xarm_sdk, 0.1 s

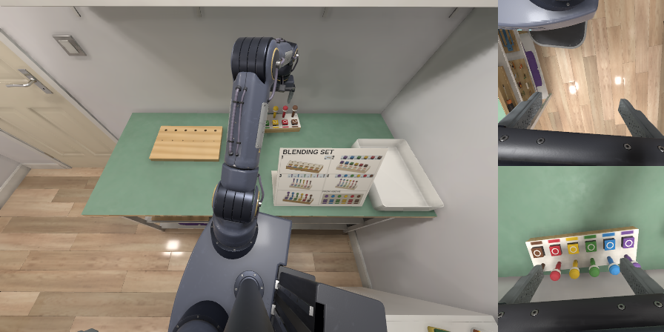R 34 -752 1053, 2 -10 -99, 96 28 -1, 110. L 278 208 1109, 0 0 -100, 0 100 0, 110. Base. Head -75 60. Camera -12 -66 1588, 13 -48 -87, -97 -26 0
right.set_servo_cartesian([34.3, -752.4, 1053.0, -179.6, 5.9, 106.3])
right.set_gripper_position(848)
left.set_servo_cartesian([277.8, 208.2, 1109.2, 179.9, -0.1, 180.0])
left.set_gripper_position(850)
base.move(0.0, 0.0, 0.0)
head.move(-75.0, 59.9)

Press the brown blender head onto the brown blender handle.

right.set_servo_cartesian([57.1, -739.4, 1043.1, -179.7, 4.3, 107.8])
left.set_servo_cartesian([278.0, 208.4, 1109.1, 180.1, -0.1, 180.0])
